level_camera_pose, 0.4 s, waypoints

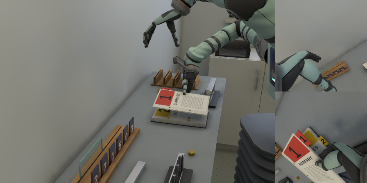R 198 492 1268, -27 15 -95, 3 99 14, 0, tips 13 34 104, 18 44 106, 5 45 105. L 80 228 1042, 0 100 0, 100 0 -3, 81, tips 13 10 103, 18 -89 104, 3 -90 105. Base. Camera 571, 0 35 94, 100 -1 0
R549623567473515405503599514000t500500500i500500500m500500500 L520557511500600500600500497081t500500500i500500500m500500500 B500500500

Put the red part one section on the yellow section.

R549624567473515405503599515000t508538474i497471482m499486492 L520557510500600500600500497081
